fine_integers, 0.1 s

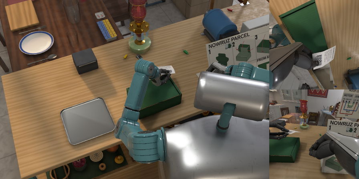R 513 -88 183, 1 57 -82, 100 -1 0, 0, tips 15 41 124, 21 51 126, 4 49 125. L 572 89 181, 61 -74 -30, 30 -14 94, 0, tips 16 -41 124, 21 -52 125, 4 -51 125. Base. Camera -467 286 1367, 63 -2 -78, -8 -100 -4
51308,-8849,18292,-18865,-18645,-5917,0,1499,4070,12415,2132,5083,12562,389,4918,12511,57203,8917,18086,17312,7625,3741,0,1551,-4119,12377,2063,-5182,12539,440,-5116,12508,0,0,0

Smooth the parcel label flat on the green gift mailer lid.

51350,-8910,18243,-18865,-18634,-5931,0,1516,4450,12318,2110,4752,12434,395,4899,12457,57263,8841,18056,17325,7630,3741,0,1729,-5393,11855,1988,-4122,12098,395,-4714,12261,-695,-4560,1115
